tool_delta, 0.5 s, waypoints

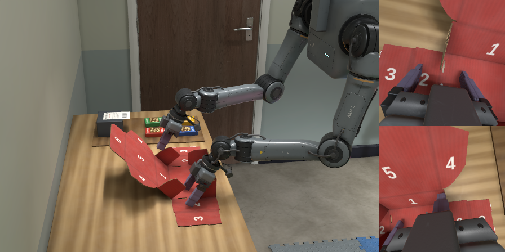R -102 852 1637, -45 89 -6, -14 0 99, 0. L 3 928 1423, -53 85 -6, -12 0 99, 94. Base. Camera 948, 0 42 91, 100 -1 0

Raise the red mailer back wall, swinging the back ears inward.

R438501488500502500500 L505498501503508496460 B500500500
